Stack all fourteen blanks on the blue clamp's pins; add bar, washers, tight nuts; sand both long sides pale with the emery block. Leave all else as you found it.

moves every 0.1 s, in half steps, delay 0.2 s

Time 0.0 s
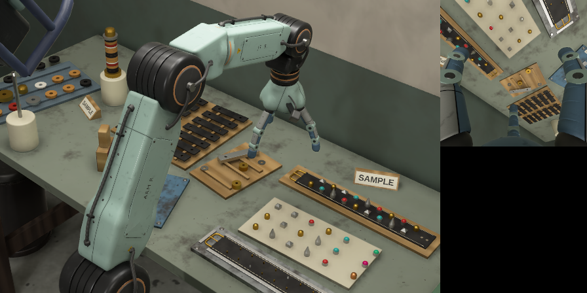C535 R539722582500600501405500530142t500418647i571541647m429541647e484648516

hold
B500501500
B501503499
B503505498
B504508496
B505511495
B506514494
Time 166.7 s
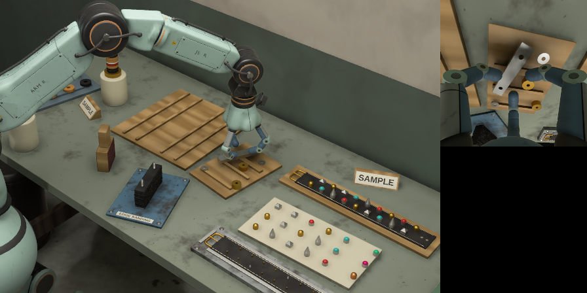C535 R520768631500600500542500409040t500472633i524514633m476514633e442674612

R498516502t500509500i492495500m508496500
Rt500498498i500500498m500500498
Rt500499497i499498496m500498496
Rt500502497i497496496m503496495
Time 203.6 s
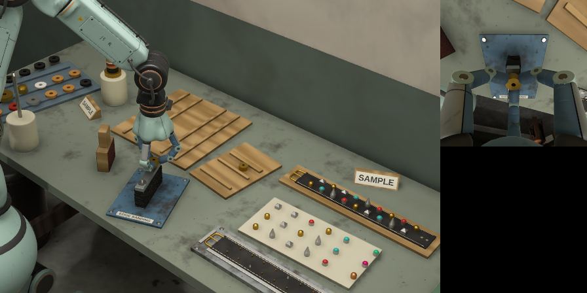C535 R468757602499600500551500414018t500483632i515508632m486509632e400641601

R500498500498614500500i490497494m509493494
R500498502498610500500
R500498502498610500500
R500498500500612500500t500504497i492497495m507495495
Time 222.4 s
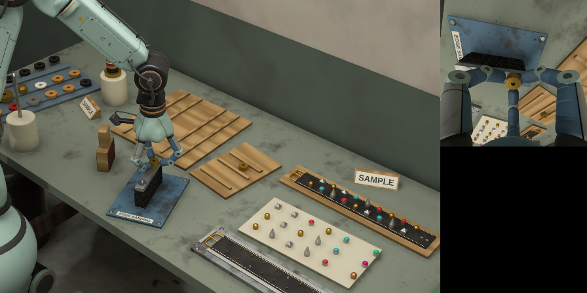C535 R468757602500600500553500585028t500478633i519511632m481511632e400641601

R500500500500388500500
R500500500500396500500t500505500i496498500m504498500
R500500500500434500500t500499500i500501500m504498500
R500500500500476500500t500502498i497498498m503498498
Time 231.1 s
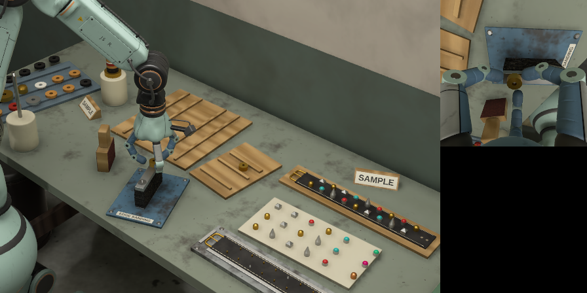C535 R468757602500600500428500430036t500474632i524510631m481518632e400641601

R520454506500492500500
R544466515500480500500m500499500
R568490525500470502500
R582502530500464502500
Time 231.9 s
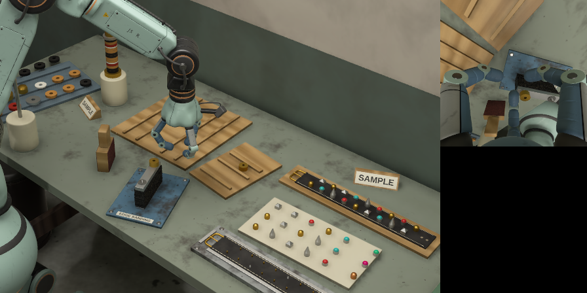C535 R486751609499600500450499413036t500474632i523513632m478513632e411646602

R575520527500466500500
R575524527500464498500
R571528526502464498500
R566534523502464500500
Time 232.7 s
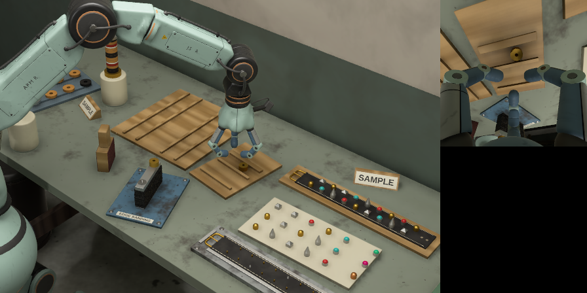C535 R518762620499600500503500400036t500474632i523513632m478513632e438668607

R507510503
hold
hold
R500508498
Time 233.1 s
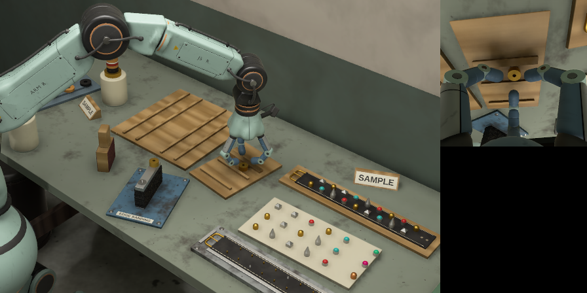C535 R522768622500600500515500401036t500474632i523513632m478513632e443674608

R499516496
R499518496
R500516498t500506500i495497500m504497500
R500512500t500512500i490494500m510494500
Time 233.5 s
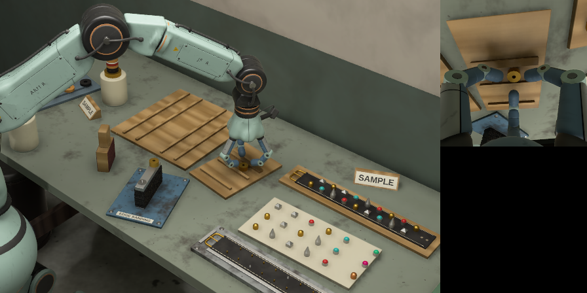C535 R522769622500600500515500401036t500474632i523513632m478513632e443675608

R500508500t500506500i494497500m505497500
Rt500501499i497498498m503498498
Rt500499499i498499498m502499498
Rt500501499
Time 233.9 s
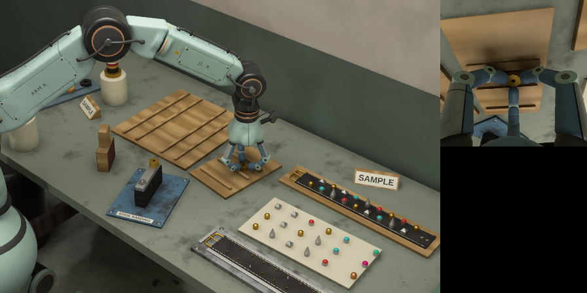C535 R522772622500600500514500401020t500483632i516509633m484509632e444675608

Ri498499499
Rt500502500m502499500
hold
R500498500i498499500
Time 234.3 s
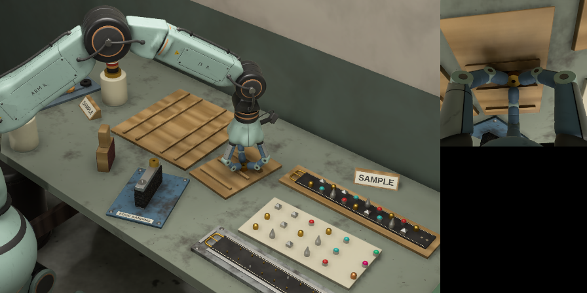C535 R522772621500600500514500401019t500482631i515508631m485508631e444675608

R500492500i498499499
R500482500i498499499
R498458498500498500500
R493438497500494500500
R479434488500482502500
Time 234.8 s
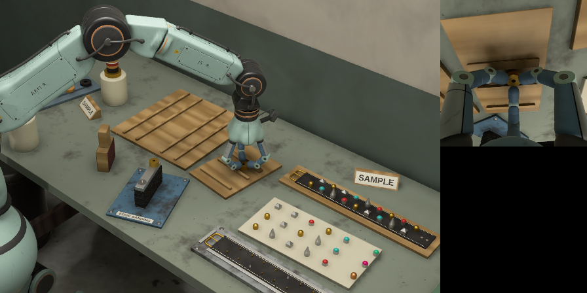C535 R522770621500600500514500401018t500483632i515509632m486509632e443675608

R465446479500470502500
R460464476500464500500
R458478474500464500500m502498498
R458488474500464502500
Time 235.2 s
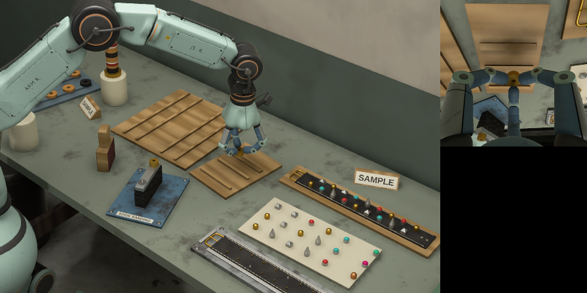C535 R518758619500600500527500404018t500483632i515509632m486508632e437667606

R458490474500462502500
R458492476500464500500
R458492476500464500500t500502499m502499499
R458492474500464502500
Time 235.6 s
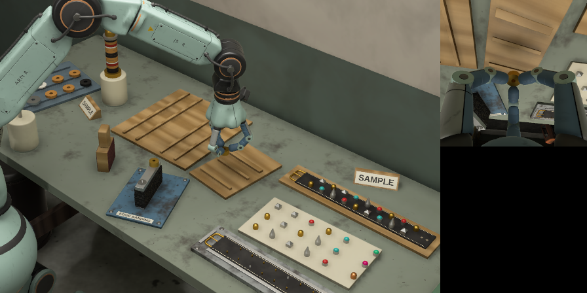C535 R509754613500600500553500415018t500483632i515508632m486508631e430659604

R458492474500464502500
R458492474500464500500
R458490476500464500500
R458492474500464500500m503499499
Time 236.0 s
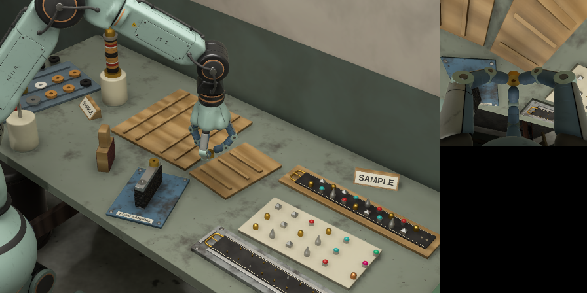C535 R500753608500600500574500433018t500483632i515509632m486508631e422653602

R458494474500464500500
R458494474498464502500
R458494476498464502500
R460496476500464500500
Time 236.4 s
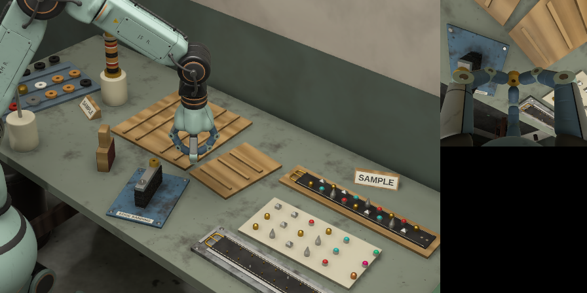C535 R489751601501600500591500458018t500483632i515509632m486508632e412646600

R458496474500464500500
R458496474500464502500
R458498476500464502500
R458498476500464500500
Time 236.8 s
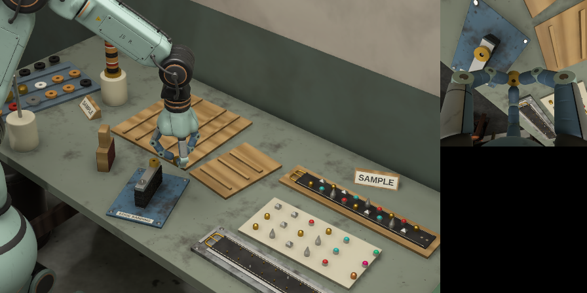C535 R481750596500600500598500481018t500483632i515509632m486508632e407644599

R458498474500462500500
R458500474500464500500
R458500474500464500500m503499498
R458500476498464502500
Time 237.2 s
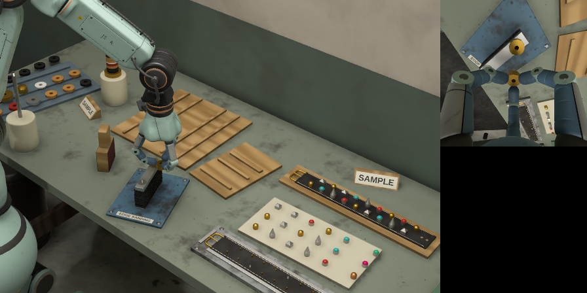C535 R472750591500600500600500509018t500483632i515509632m486508632e399641598

R463502479498468502500
R479502486500482500500
R493500495500494500500
R498500500
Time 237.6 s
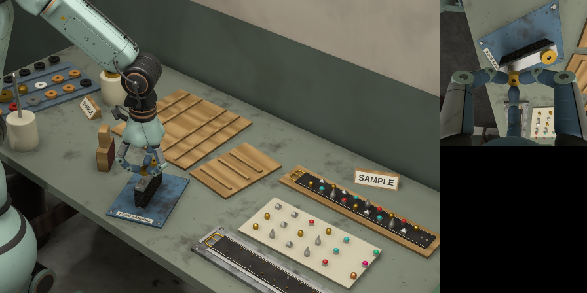C535 R463750586500600500594500534018t500483632i515509632m486509632e393639598

hold
hold
R502508500
R502514498
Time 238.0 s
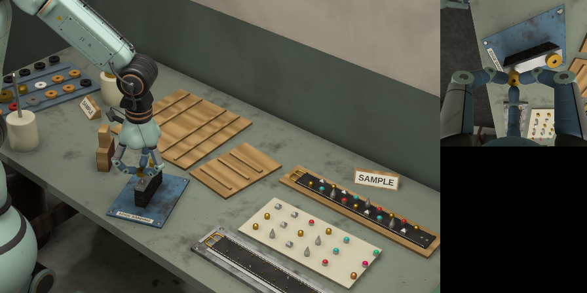C535 R462750585500600500593500537018t500483632i515509632m486509632e392639598

R502514498
R502510500
R500508500m502498498
R500508500
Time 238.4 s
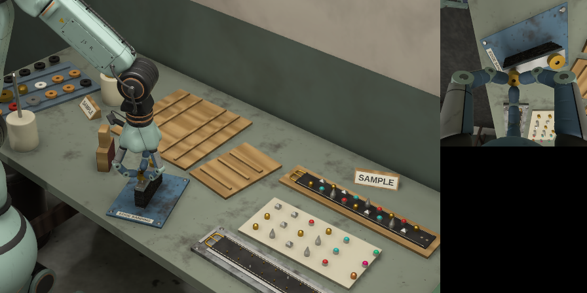C535 R462753585500600500593500537018t500483632i515509632m486509632e394639598

R500506500
R500504500i498499499
R500502500
Rt500501499i498500500m502499499
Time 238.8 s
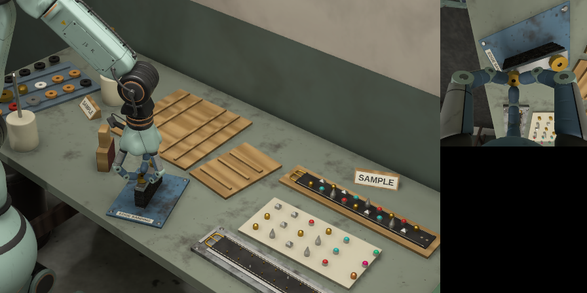C535 R462754585500600500593500537018t500483632i515509632m486508631e395639597

Ri499500500
hold
R500500500500506500500
R500500500500542500500
R500500500500582500500
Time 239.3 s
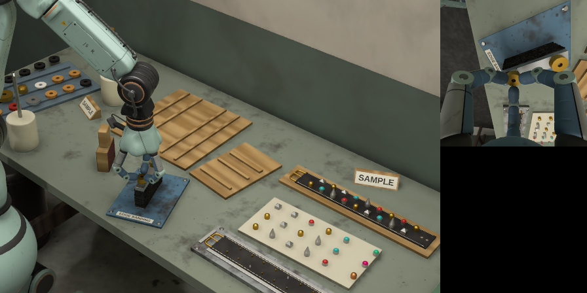C535 R463755585500600500593500537018t500483632i515509632m486508632e395639597

R500500502500600500500t500502499i498499499
R500500500498602500500
R500500500498604500500m501498499
R500502500500602500500i497499499m502497499
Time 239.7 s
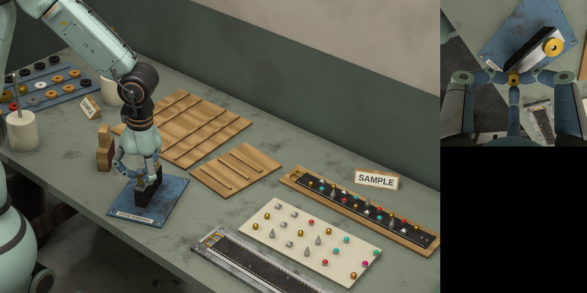C535 R463755585500600500599500488018t500483632i515509632m486509631e395639597

R500502500500602500500t500502499m503497498
R500500500500604500500m503497498
R500500500498602500500
R500500500498604500500
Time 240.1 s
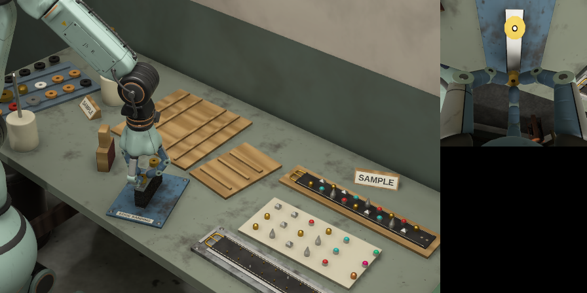C535 R462755585500600500562500421018t500483632i514508632m486509632e396639597

R500500502498604500500
R500500502500602500500
R500502500500604498500
R500502500498604500500m503496497
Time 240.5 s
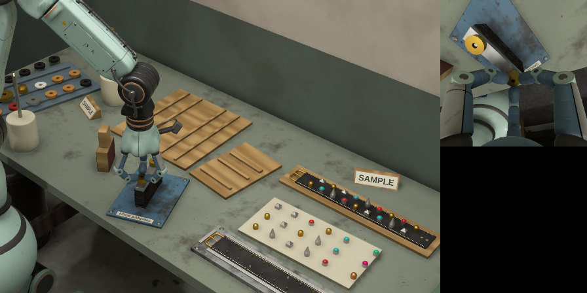C535 R462755585499600500490500400018t500483632i514509632m486509632e395639597

R500500500498606500500
R502502500498604500500i498499499m503497498
R502502500500602500500t500501500i499500500m501499500
R502500500500590500500t500499500i501500500m499501500
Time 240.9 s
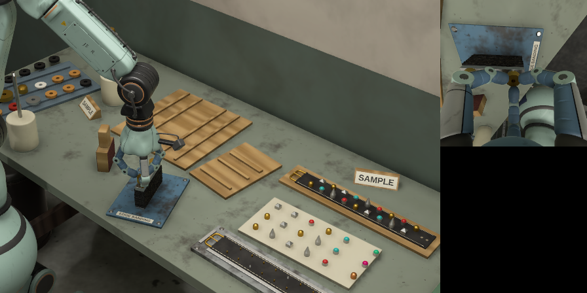C535 R462755585500600500423500437018t500483632i514509632m486509632e395639597

R500500500500514500500t500496500i503502500m497502500
R500502500500434500500t500494500i505503500m495502500
R500502500500396500500t500492500i508504500m493504500
R500500500500386500500m494503500
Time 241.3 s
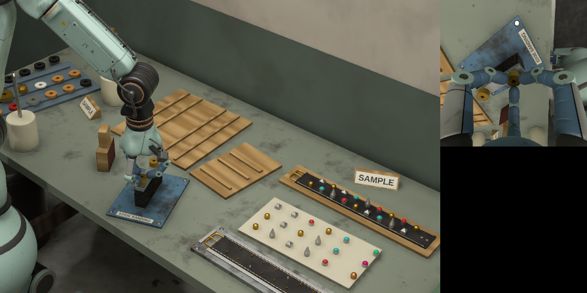C535 R462755585500600500404500474022t500481632i516510632m484510632e395639597

R500500500502386500500
R500500500502388500500
R500500500500388500500
R500502502500388500500
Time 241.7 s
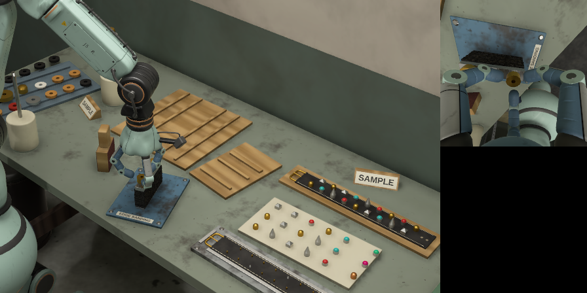C535 R462755585500600500446500416036t500474632i522513632m478513632e395639597

R500504502502388500500
R500504500502388500500
R500502500500390500500
R500502500500390500500
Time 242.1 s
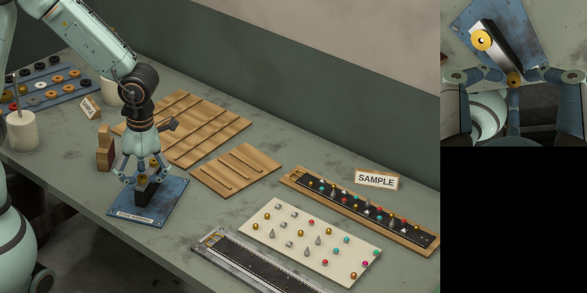C535 R463755585500600500526500404037t500474632i523513632m477514632e396639597

R500504500500388500500
R500504500500388500500
R500502500502386502500
R500502500502388502500
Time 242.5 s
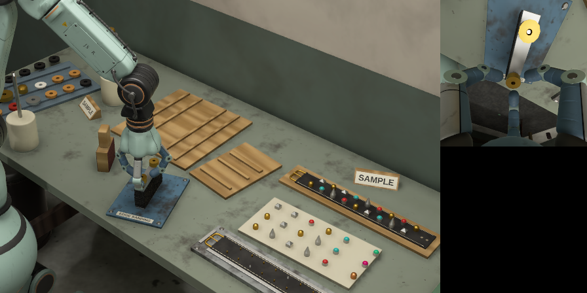C535 R463756585500600500589500454037t500474632i523513632m477514632e396640597

R500504500500388500500
R500504502500390500500t500504500i496498500m504497500
R500502500502388500500t500502500i498499499m502498499
R500500500502386500500t500503500i497498500m503498500
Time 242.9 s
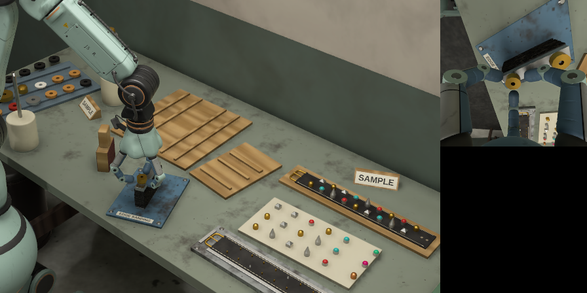C535 R463757585500600500593500536037t500474632i523513632m477514632e397640597

R500500500500390500500i498499499m502499499
R498500500500388500500t500503501i497498501m503498501
R500500500500390500500t500501500i500500501m501499500
R500500500502396500500t500501499i497498499m503498499
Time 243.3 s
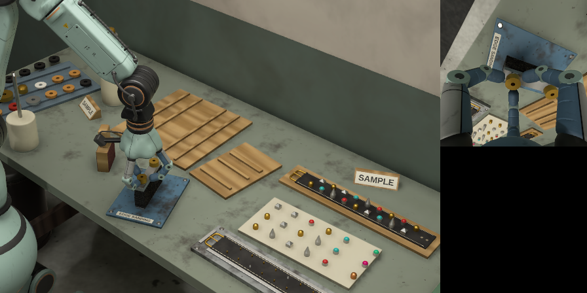C535 R463757585500600500535500594030t500477632i520511632m480511632e397640597

R500500500502434500500t500504500i496498500m504498500
R500500500500478500500
Rt500504501i497498501m503498501
Rt500499500i500499500m502499500
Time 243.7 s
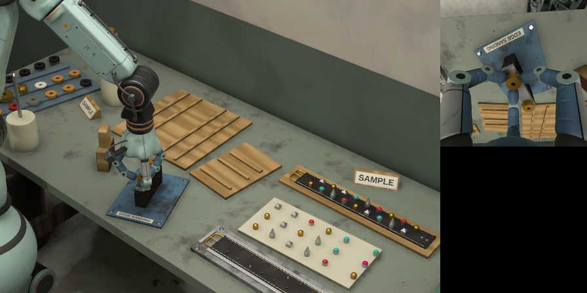C535 R462757585500600500468500595024t500479632i517510632m483509632e397640597

R500500500500508500500t500501499i497498498m502499499
R500500500500546500500t500504497i494496495m505497496
R500500500498588500500t500505497i492496495m506496496
R500500500498608500500t500505496m506496495
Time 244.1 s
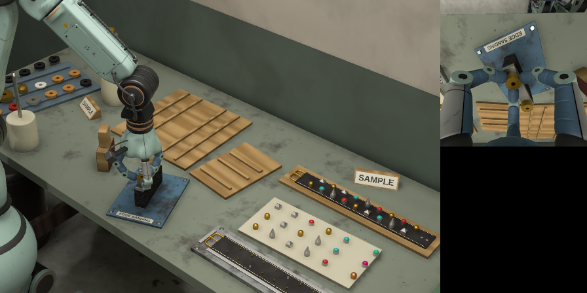C535 R462757585500600500468500595021t500481633i516509633m485508633e397640597

R500500500500612500500t500506496i493496495m507495495
R500500500500614500500t500507496i492495494m508495494
R500498500498614500500i491495494m508494494
R498498500498612500500
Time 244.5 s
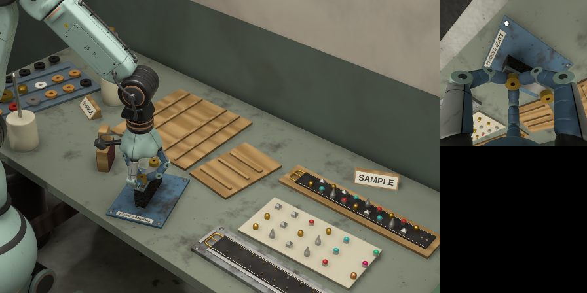C535 R463757585500600500539500592018t500482632i514508632m486508632e397640597

R498498500500612500500
R498498500500610500500
R498498500498610500500
R498498502498612500500
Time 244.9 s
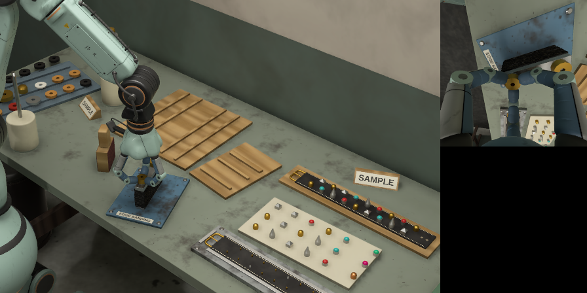C535 R463757585500600500595500531018t500482632i514509631m486508632e397640597

R498498502500614500500
R498498502500612500500
R498498502498612500500
R498498502498612500500
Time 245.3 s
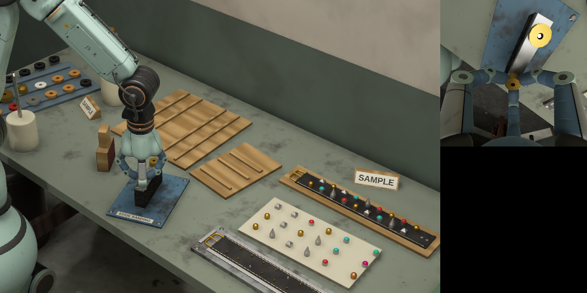C535 R463757585500600500587500451018t500482632i514509632m485509632e397640597

R498498502498612500500
R498498502500612500500i492493495m509493493
R501498504500612498500
R501498504498612500500
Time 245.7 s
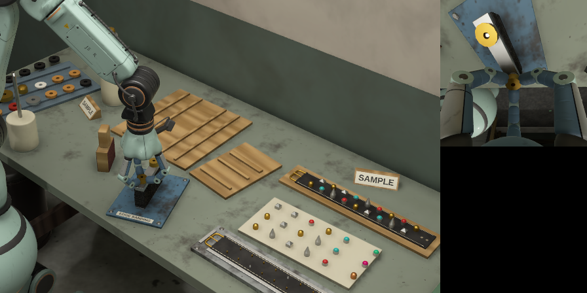C535 R462757585499600500522500403018t500483632i514509632m486509632e397640597

R501498504498612500500
R501498504498612500500
R500498502500612500500t500504497i493495495m506494495
R502498502500612500500t500501499i497498498m502498498
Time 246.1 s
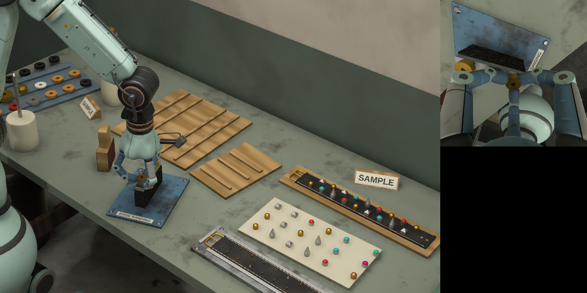C535 R462757585500600500442500419018t500483632i515509632m486509632e397640597

R502498502498596500500t500499500i501501500m499501500
R502498502500518500500t500497500i503502500m497502500
R502498502500436500500t500497500m497501500
R500500500500398500500
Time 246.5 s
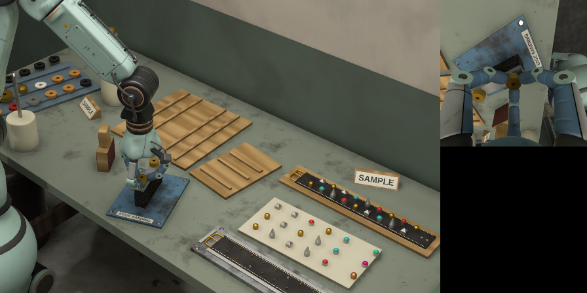C535 R462757585500600500401500484020t500482632i515509632m486510632e397640597

R500500500502386500500
R500500500502386500500i501500500
R500500500502388500500m499500500
R500500500500390500500m498500500
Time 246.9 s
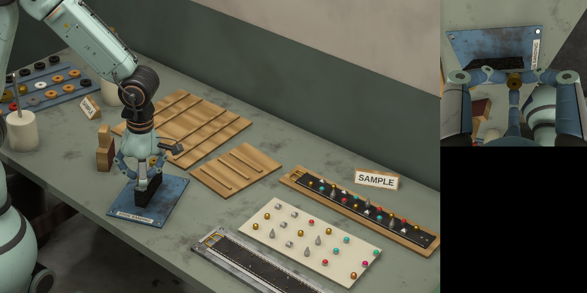C535 R462757585500600500430500429025t500479632i518511632m483511632e397640597

R500500500500388500500
R500500500502388500500t500499500i501500500
R500500500502390500500
R500500500502390500500
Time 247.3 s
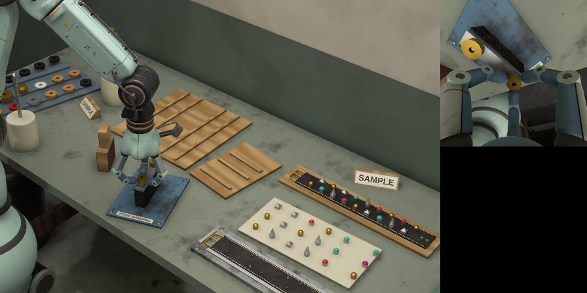C535 R462757585500600500506500400027t500479632i518511632m481511632e397640597

R500500500500390500500
R500500500500390500500
R500500500502388500500
R500500500502388500500
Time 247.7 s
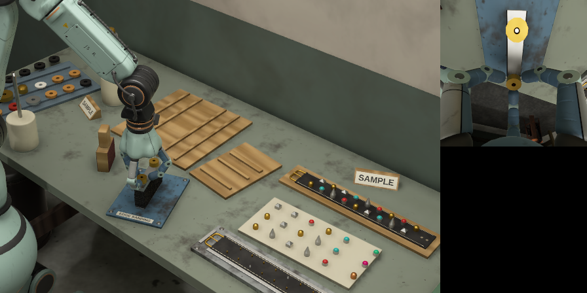C535 R462757585500600500578500437028t500478632i519511632m481511632e397640597

R500500500500390500500
R500500500500388500500
R500500500500388500500
R500500500500390500500
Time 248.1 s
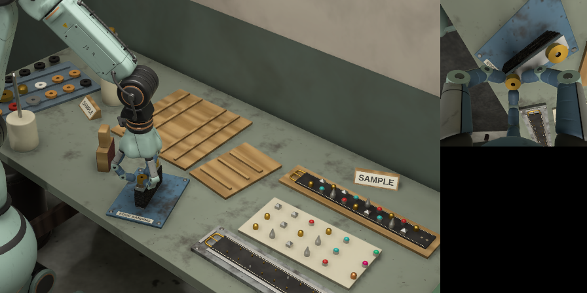C535 R462757585500600500596500526028t500478632i519511632m481511632e396640597

R500500500500390500500
R500500500500388500500
R500500500500386500500t500505500i496498500m504498500
R500500500500388502500
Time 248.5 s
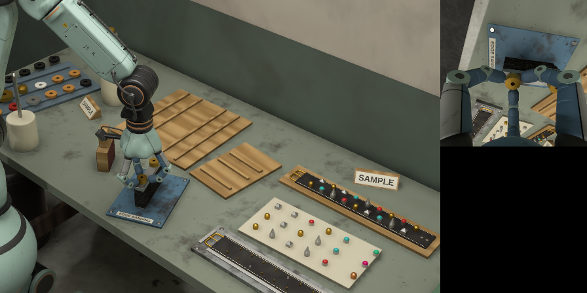C535 R463757585501600500555500584028t500478632i519511632m481511632e396640597

R500500500500396502500i496498500
R500500500502434500500t500498500i496498500m504498500
Rt500499500i498499499m501499499
Rt500503498i495496496m504497497
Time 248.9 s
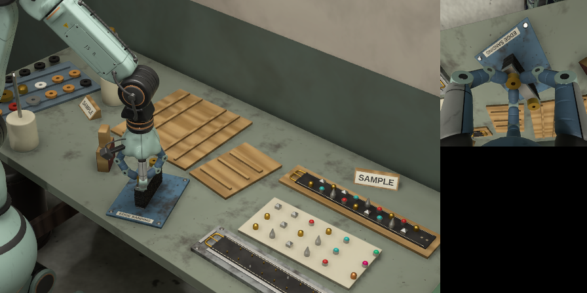C535 R462757585500600500470500595021t500481632i516510633m484509632e397640597

Rt500505498i495496496m505497496
R500500500498508500500
R500500500498546500500t500504498i494496496m505497497
R500500500500588500500m506497497
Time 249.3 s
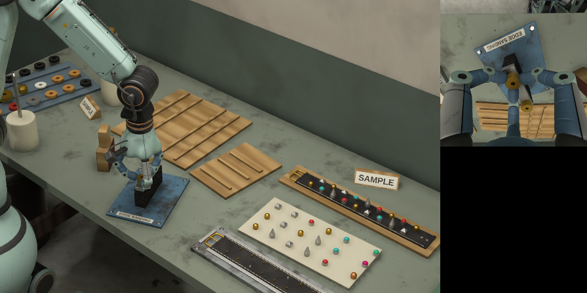C535 R462757585500600500466500594019t500481632i515509632m486508632e396640597

R500500500500608500500t500505497i493496495m506496496
R500500500500610500500t500506497i492495495m507495496
R500500500498610500500i491495494m508495495
R498500500498612500500t500507496m508495494
